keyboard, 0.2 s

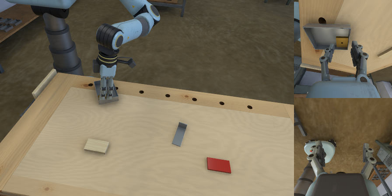R -934 487 560, 0 100 0, -99 0 15, 104. L -144 512 542, -18 98 -7, 33 -1 -95, 50. Camera 556, 3 70 71, 100 -5 0

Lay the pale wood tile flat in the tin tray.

L> d1 r9 s24 e3 l2 z12
